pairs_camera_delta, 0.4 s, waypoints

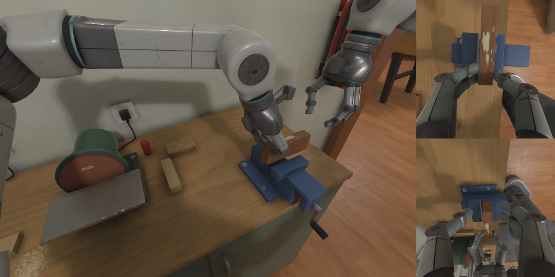R 287 -61 461, -16 83 54, 41 55 -72, 47, tips 0 -32 145, 12 32 147, -12 32 147. L 155 19 446, 41 60 69, 41 55 -73, 19, tips 0 19 144, 12 -17 146, -12 -17 146. Camera 479, -8 -77 -63

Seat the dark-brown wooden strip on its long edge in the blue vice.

R: position x=+0 y=+0 z=+0 grip=+1 thumb thumb_x=+0 thumb_y=-1 thumb_z=+0 index index_x=+0 index_y=+0 index_z=+0 middle middle_x=+0 middle_y=+0 middle_z=+0 | L: position x=-1 y=+18 z=+18 rotation rx=+0.9 ry=+0.6 rz=-0.8 grip=-15 thumb thumb_x=+0 thumb_y=-26 thumb_z=-13 index index_x=+0 index_y=+23 index_z=-10 middle middle_x=+0 middle_y=+23 middle_z=-10
